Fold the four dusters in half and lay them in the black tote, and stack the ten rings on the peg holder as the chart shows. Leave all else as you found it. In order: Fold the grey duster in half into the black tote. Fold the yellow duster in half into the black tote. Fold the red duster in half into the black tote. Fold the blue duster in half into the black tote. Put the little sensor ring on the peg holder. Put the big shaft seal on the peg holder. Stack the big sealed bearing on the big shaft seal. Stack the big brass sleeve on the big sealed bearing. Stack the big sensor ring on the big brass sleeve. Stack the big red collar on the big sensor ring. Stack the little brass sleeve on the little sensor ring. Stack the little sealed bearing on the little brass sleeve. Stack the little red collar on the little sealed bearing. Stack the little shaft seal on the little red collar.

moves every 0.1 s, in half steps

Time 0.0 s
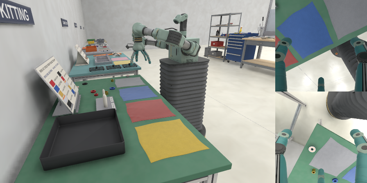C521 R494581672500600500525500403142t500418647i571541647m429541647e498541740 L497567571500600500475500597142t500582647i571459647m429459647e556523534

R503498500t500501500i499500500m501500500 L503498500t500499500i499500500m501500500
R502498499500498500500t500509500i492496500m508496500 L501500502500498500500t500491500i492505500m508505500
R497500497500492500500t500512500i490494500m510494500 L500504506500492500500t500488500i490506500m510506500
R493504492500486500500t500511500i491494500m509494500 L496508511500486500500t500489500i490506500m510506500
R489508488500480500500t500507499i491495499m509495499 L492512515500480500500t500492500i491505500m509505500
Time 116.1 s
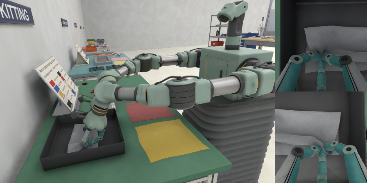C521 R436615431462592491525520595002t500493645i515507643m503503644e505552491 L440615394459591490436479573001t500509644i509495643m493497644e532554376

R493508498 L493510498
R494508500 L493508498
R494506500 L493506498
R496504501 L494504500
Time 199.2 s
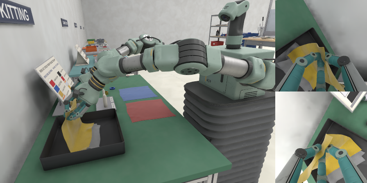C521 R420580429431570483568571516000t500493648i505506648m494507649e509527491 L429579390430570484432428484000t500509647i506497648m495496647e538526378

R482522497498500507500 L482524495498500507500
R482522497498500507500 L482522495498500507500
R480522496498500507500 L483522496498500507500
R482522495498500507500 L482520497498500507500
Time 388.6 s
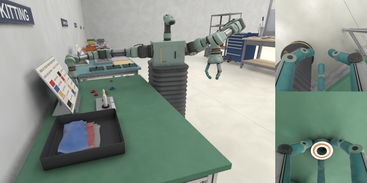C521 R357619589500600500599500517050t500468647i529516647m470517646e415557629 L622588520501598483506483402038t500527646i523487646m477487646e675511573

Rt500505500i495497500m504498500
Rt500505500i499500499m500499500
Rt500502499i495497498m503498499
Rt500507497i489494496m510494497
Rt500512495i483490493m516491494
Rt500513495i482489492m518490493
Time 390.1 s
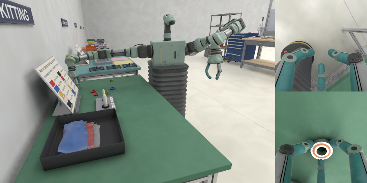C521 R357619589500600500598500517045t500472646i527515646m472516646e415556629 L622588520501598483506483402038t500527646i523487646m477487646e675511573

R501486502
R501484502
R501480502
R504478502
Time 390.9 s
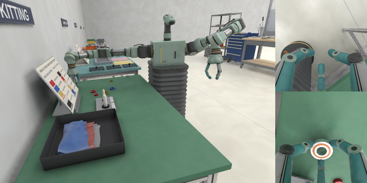C521 R357614589500600500599500517045t500472646i527515646m472516646e415555629 L622588520501598483506483402038t500527646i523487646m477487646e675511573

hold
hold
hold
R508490503
R517484507
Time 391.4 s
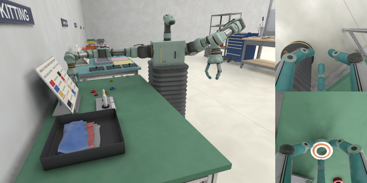C521 R357613589500600500598500517045t500472646i527515646m472516646e415554629 L622588520501598483506483402038t500527646i523487646m477487646e675511573

R525478510
R533472514e505500536
R540464515
R547460517
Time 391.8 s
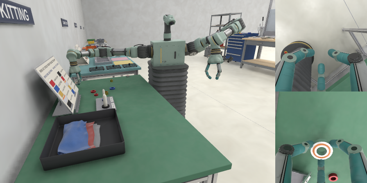C521 R363609591500600500598500517045t500472646i527515646m472516646e416554637 L622588520501599483506483402038t500527646i523487646m477487646e675511573

R553458512
R558458503
R562460491500498500500
R565460480500496500500e506496519
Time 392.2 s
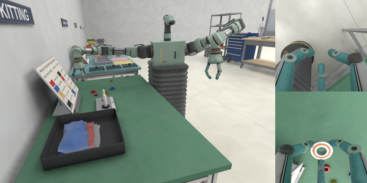C521 R373601591499600500598501518045t500472646i527515646m472516646e418551645 L622588520501598483506483402038t500527646i523487646m477487646e674511573

R567462471
R569462461499494498500
R572464458
R574464454499494498500
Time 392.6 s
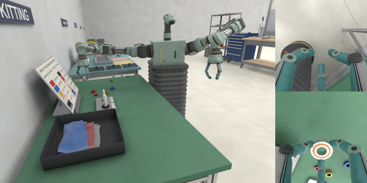C521 R385595584499600500598501521045t500472646i527515646m472516646e419550645 L622588520501598483506483402038t500527646i523487646m477487646e674510573

R571466451500494500500
R568470444502494499500
R562474438502496499500e487502445
R557480429499496498500
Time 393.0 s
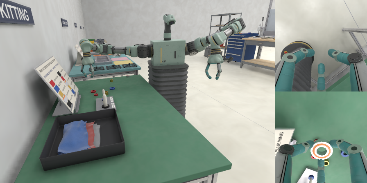C521 R398590574499600501597500524045t500472646i527515646m472516646e417549639 L623588520501598483506483402038t500527646i523487646m477487646e674510573

R554484421499496498500
R551486416500494500500m518492493
R550488414500494500500
R549490413
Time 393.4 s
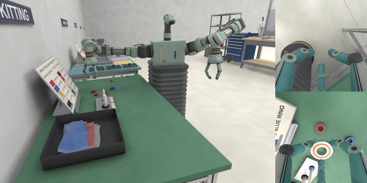C521 R407588558500600500596500527045t500472646i527515646m472517646e415549625 L622588520501598483506483402038t500527646i523487646m477487646e674510573

R549490413499496498500
R549490413
R549488413498496501500
R549488413498494501500
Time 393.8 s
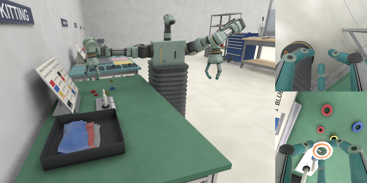C521 R416587541500600500596500529045t500472646i527515647m472517646e415551608 L622588520501598483506483402038t500527646i523487646m477487646e674510573

R547490414
R545492415500496500500e524502405 Le497500497
R544494419500496500500e527492413
R541494422498496501500e528486420
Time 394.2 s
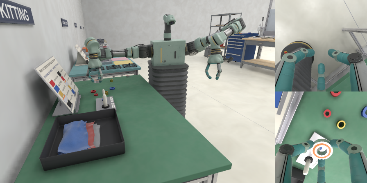C521 R424586525500600500595500532045t500472646i527515647m472517646e419552591 L622588520501598483506483402038t500527646i523487646m477487646e674510573

R539496426498496501500e531482423
R536496426i482491493m517490493e533480426
R535498427499496498500e536478426
R536498429e539476426
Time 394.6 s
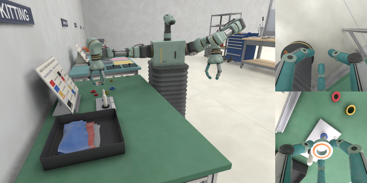C521 R431586510500600500594500534045t500472646i527515646m472516646e425548578 L623588520501598483506483402038t500527646i523487646m477487646e674510573

R536498429498496501500e542480432
R536496429
R533500434498498501500
R529504442
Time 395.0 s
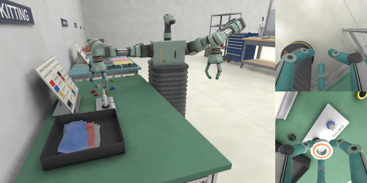C521 R437587497500600500593500536045t500472646i527515646m472516646e432545565 L622588520501598483506483402038t500527646i523487646m477487646e674510573

R525506452498498501500
R520506462
R515506474
R510506484
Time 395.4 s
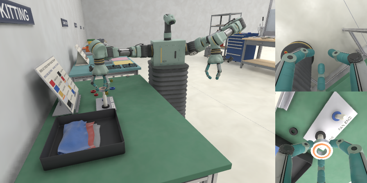C521 R440589488499600500593500537045t500472646i527515646m472516646e438545558 L622588520501599483506483402038t500527646i523487646m477487646e674510573

R506504492
R505502493
hold
R503498500
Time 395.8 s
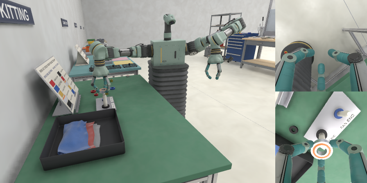C521 R441590486499600500593501537045t500472646i527515646m472516646e440546556 L622588520501598483506483402038t500527646i523487646m477487646e674510573

hold
hold
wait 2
R503498503
R503500503
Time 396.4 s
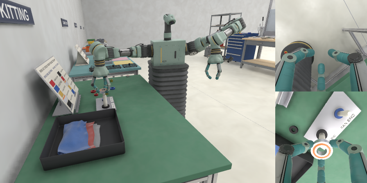C521 R441590486499600500593501537045t500472646i527515646m472516646e440546556 L623588520501598483506483402038t500527646i523487646m477487646e674510573

R503502503
R501502504
R501504504502500499500
R501506504
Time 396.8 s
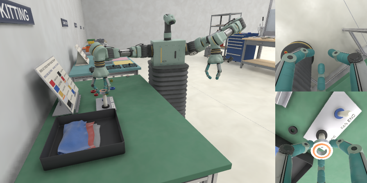C521 R441592487500600500593500537045t500472646i527515646m472516646e440546556 L622588520501598483506483402038t500527646i523487646m477487646e675510573

R503508503i482492494
R503508503499498498500
R503506503
R501506504
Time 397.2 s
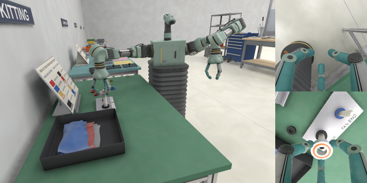C521 R441594487501600500593499538045t500472646i527516647m472516646e439548556 L622588520501599483506483402038t500527646i523487646m477487646e675510573

R503506503
R503506503
R503506503
R503506503
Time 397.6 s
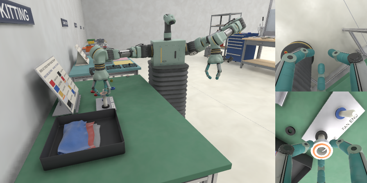C521 R441596487501600500593499538045t500472646i527516647m472516646e439549557 L622588520501598483506483402038t500527646i523487646m477487646e675510573

R503506503
R503506503
R503506503
R503508503
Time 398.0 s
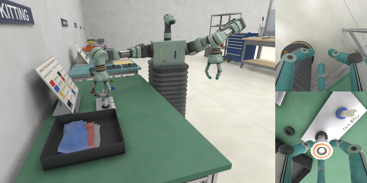C521 R441598487501600500593499538045t500472646i527516647m472516646e439550557 L622588520501598483506483402038t500527646i523487646m477487646e675510573

R503508503
R501508504
R501506504
R503506503
